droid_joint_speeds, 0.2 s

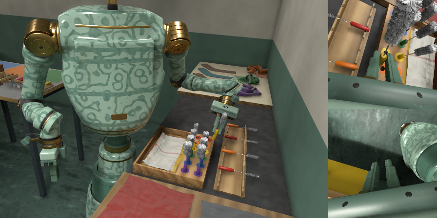R joints -19 20 -13 134 147 123 75, 247 -237 46, 13 -1 -99, -99 9 -13, 15. L joints -38 13 52 125 114 -106 -21, 198 399 128, 49 -47 -74, -50 -84 20, 13. Torso joints 404. Base. Camera 987 -77 646, -86 26 -43, 27 96 5

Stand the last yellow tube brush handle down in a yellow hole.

[0.00, 0.00, 0.00, 0.00, 0.00, 0.00, 0.00, 0.86, 0.08, -0.22, -0.01, -0.02, 0.15, -0.02, -0.62, 0.92, 0.000, 0.000, 0.000, 0.00]
